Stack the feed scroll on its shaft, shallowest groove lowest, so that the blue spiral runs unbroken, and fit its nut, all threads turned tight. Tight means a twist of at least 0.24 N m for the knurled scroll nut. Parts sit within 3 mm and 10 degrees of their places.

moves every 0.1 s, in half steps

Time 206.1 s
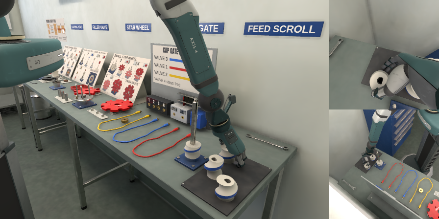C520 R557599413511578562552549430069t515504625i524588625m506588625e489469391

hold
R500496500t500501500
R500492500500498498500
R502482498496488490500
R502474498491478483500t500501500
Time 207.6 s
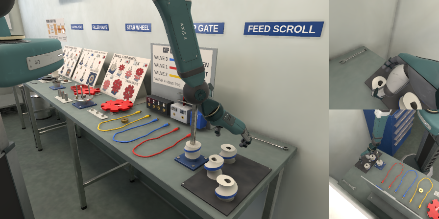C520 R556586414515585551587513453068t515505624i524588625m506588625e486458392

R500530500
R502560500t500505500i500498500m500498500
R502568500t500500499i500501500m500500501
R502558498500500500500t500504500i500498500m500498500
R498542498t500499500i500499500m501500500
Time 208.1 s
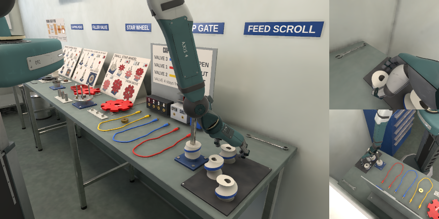C520 R556598414515585551587514453065t515507624i524587626m506587625e488470392

R496532499i500499500
R498516500m500501500
Ri500501500
hold
hold
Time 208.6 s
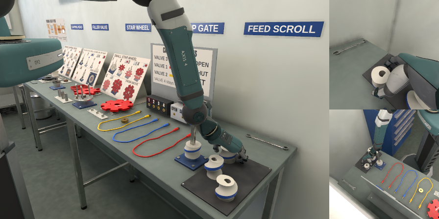C520 R556602414515585551587514453065t515507624i524587625m506587625e489474392

Rt500512500i500488500m500488500
hold
Rt500512500i500489500m500488500
Rt500498500i500492500m500492500
Rt500504499i500499499m500498499
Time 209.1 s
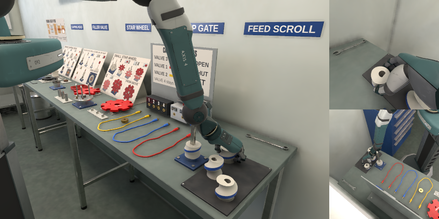C520 R556602414515585551587514452046t515513625i524573626m506575626e489474392

Rt500512498i499498499m500497498
Rt501519497i499498499m500497498
R500498500t501515498i499495499m500494498
R500492500t501515498i500491499m500490498
R498482500
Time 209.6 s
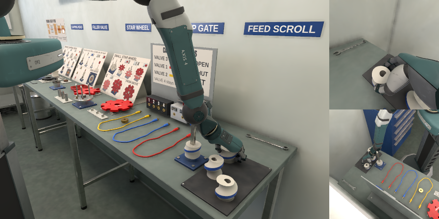C520 R556601414515585551587514453044t515517624i524574625m507577625e489473392

R496462501500500502500
R494442499t501516497i499493499
R488420500500500502500
R480408499500500502500
R474398500500500502500
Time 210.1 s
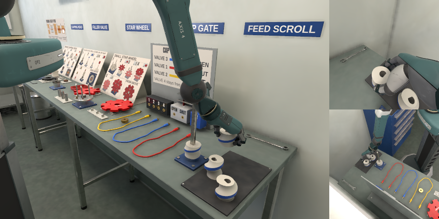C520 R553583414514585551587515452043t515517624i524574625m507576625e486457392

R472396500500500502500
R470396503
R466398503
R462398504502500502500
R460398502
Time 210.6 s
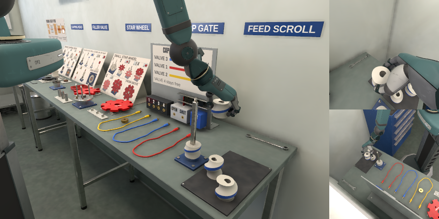C520 R544556414513584552586516452043t515517624i524574625m507576625e475432390

R454402503
R448412502
R438434502502498500500
R432462503
R440488503502498500500
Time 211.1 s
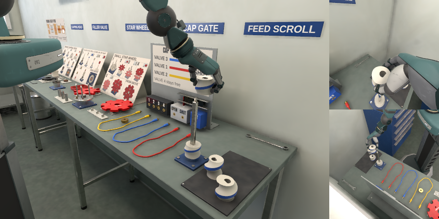C520 R529539414513583553587516453043t515517624i524574625m507576625e458414388

R454502501
R474506502500498500500
R490502502
hold
hold
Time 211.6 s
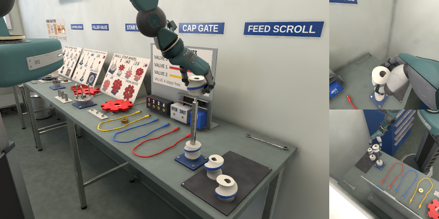C520 R524540414513583554587516454043t515517624i524574625m507576625e456412388

R500518502499498504500
R502534502497498509500
R502536502
R502528500499500504500
R498522498
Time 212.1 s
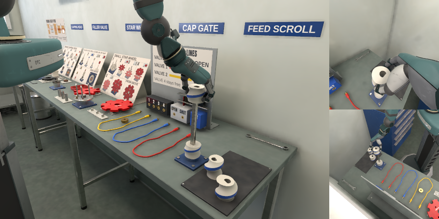C520 R524547414509585552587519454043t515517624i524574625m507576625e461416390

R498520498500500500500
R500522500
R500528502
R498536502502500498500
R498546500503502495500
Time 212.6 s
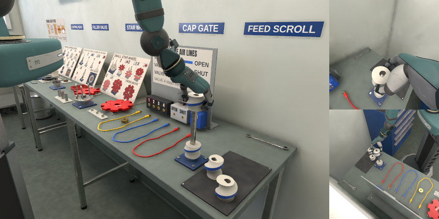C520 R524554414510584553587518454044t515517624i524574625m507576625e466421391

R498564500505504493500
R498580500507506491500
R498592500509506491500
R498598500507506491500
R498590500505504495500
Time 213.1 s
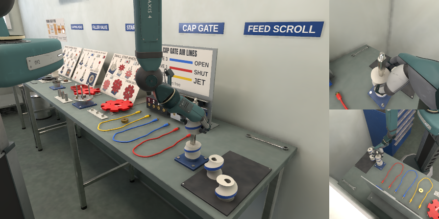C520 R524576414518580557586515452044t515516624i524574625m507576625e479441394

R498574500
R498554500
R498538500
R498520500
hold
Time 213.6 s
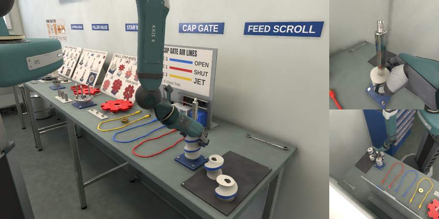C520 R524586414519580557586514451044t516516624i524574625m507576625e484454395

hold
Rt500513498i499496499m499493499
R498504502t500504500i500499500m500498500
Rt500499500i500501500m500501500
Rt500497500i500503500m500503500
Rt499495500i500505500m500505500
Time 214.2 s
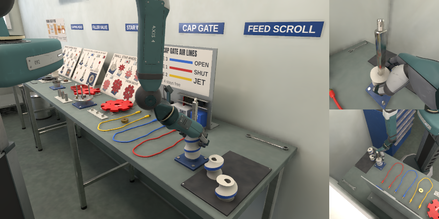C520 R524587414519580557586514451049t517513624i524576625m507578625e484455395

Rt499490500i500513500m500512501
Rt499493500i500510500m499514501
Rm499507500
Rt499500500m499500500
hold
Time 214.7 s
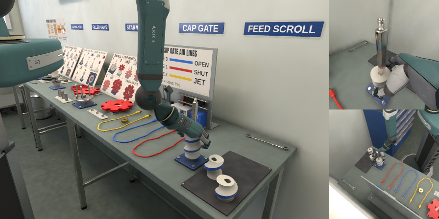C520 R524587415519580557586515451067t515506624i524587626m506589625e484455396

Rm500498500
R502496500
R499494496
R493490483496500501500
R486486464492500501500
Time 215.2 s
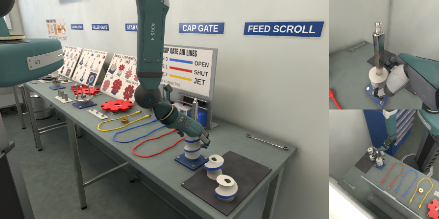C520 R523585412518581556586514451066t515506624i524587626m506588625e484453395

R487486439490502502500
R494486422488506504500
R515490413487508506500
R538494409487508506500
R555498410487508506500
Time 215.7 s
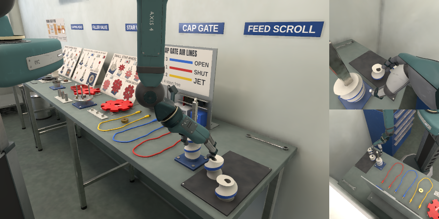C520 R526583392518587546583512445066t515506624i524587626m506588625e484448382

R561502414489508506500
R562504417489506508500
R559508422491504507500
R550510431493504505500
R538512445495504505500
